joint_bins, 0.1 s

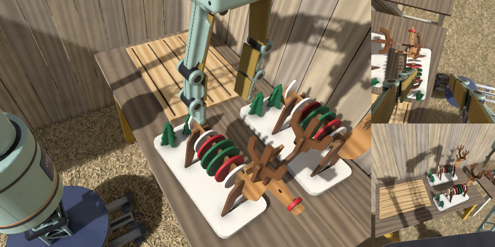R joints 43 14 91 0 73 42, 528 -458 590, 2 -1 -100, -100 -9 -2, 80. Torso joints 128. Base. Camera 336 -698 875, 31 57 -76, 89 -46 1

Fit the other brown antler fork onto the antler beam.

128 128 128 128 127 128 116 128 128 128 128
